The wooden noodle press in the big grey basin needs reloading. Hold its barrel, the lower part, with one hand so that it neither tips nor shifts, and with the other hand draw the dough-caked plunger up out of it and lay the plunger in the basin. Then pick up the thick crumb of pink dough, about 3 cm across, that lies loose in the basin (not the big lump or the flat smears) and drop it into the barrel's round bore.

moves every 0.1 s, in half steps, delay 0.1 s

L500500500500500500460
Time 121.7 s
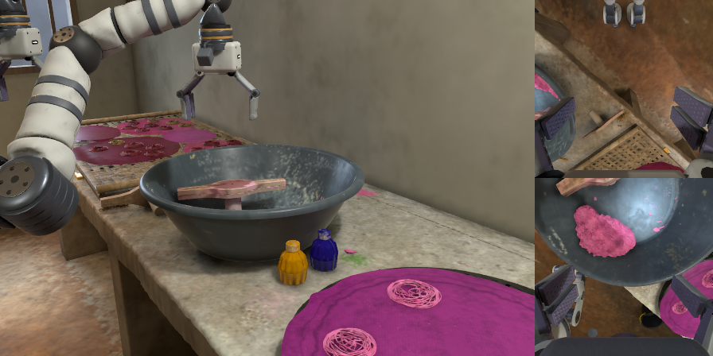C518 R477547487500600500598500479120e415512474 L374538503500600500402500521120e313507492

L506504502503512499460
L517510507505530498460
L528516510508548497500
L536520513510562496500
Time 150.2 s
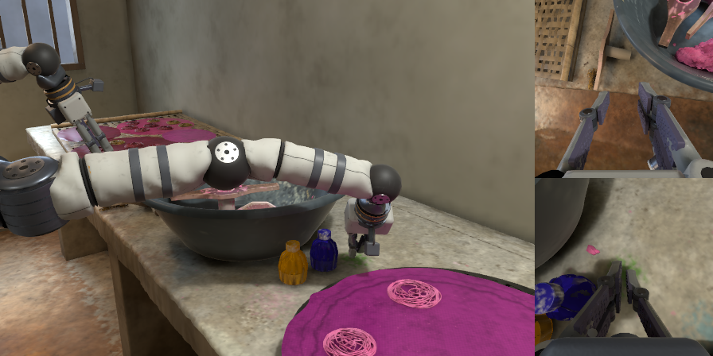C518 R545616479494580559599510497006e482556442 L400568523523588541562519424040e320529506

R479502489499502508500
R479506489500502506500
R485502494
hold
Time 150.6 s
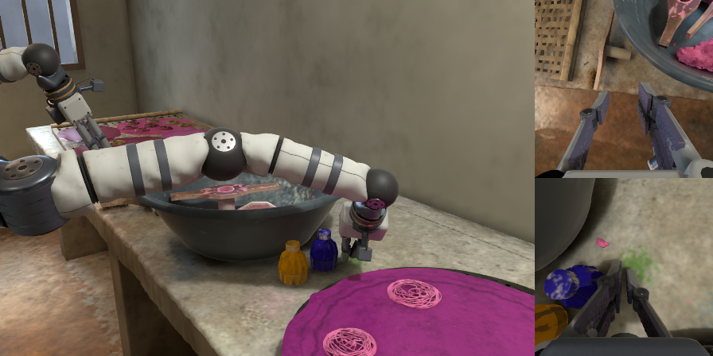C518 R541616477491580560599515495006e481553444 L400568523523588541562519424040e320528506

hold
hold
hold
R496500500
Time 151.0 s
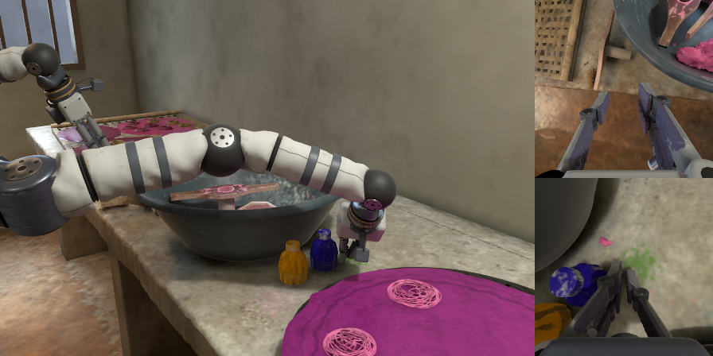C518 R540616476491580560599515495006e480552445 L400568523524588541562519424040e320528506

R491500501
R488498502
R488500502
R488500502
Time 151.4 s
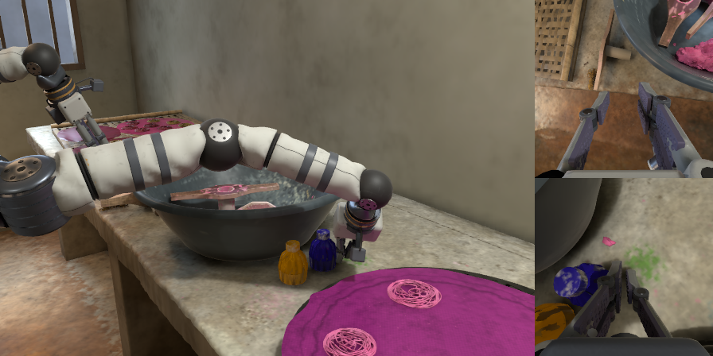C518 R538616476491580560599515494006e479550447 L400568523524588541562519424040e320528506

R491500501
R494500500
hold
hold
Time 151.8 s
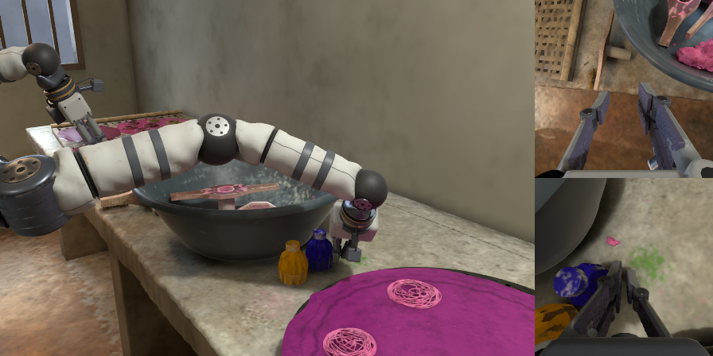C518 R537616477491580560599515494006e478548449 L400568523524588541562519424040e320528506

hold
R496500500
R488500502
R486498503
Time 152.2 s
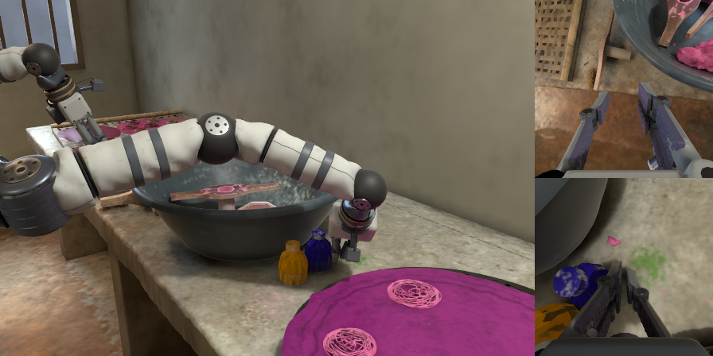C518 R536616477491580560599515495006e478548449 L400568523524588541562519424040e320528506

R487500501
R488500502
R491500501
hold
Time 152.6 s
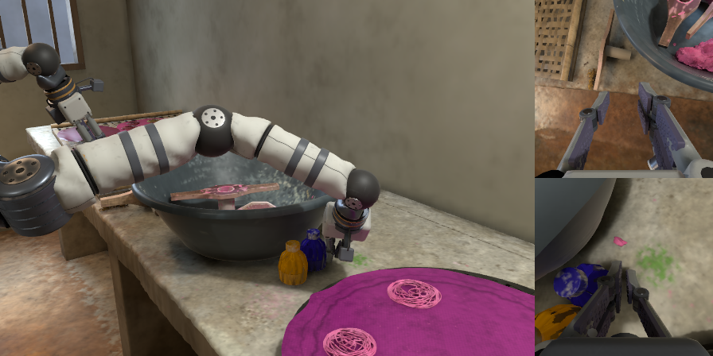C518 R533616477491580560599515494006e476545451 L400568523523588541562519424040e320528506

R502500501
R517500507501502507500
R528498516505506513500
R523498523509512519500
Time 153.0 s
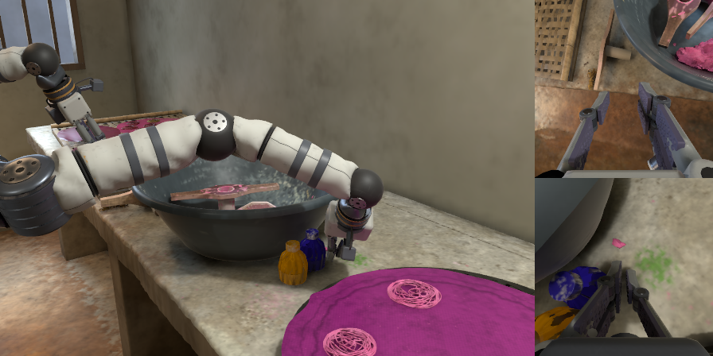C518 R535616478489579560598519494006e477546450 L400568523524588541562519424040e320528506

R506498528513516525500
R495498533515518528500
R491498533514518530500
R490498530515516528500
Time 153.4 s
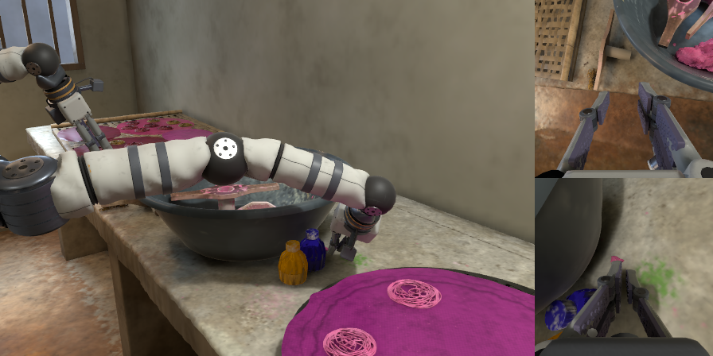C518 R536615485482571568592538485006e481555443 L400568523524588541562519424040e320528506

R491498527512514524500
R494500519509512519500
R496500514507508514500
hold
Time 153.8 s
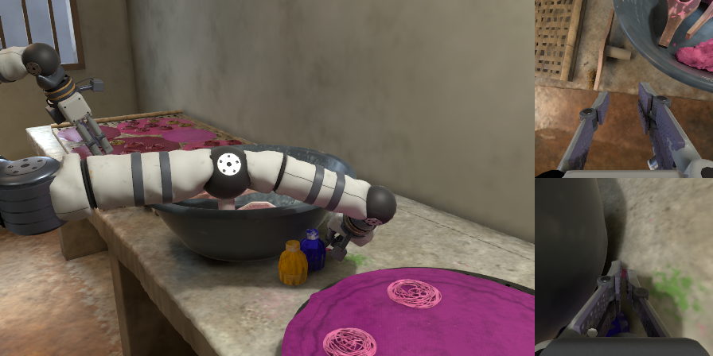C518 R534615490478562575582553480006e482560441 L400568523524588541562519424040e320528506

R499500502
hold
hold
R497502507502500501500
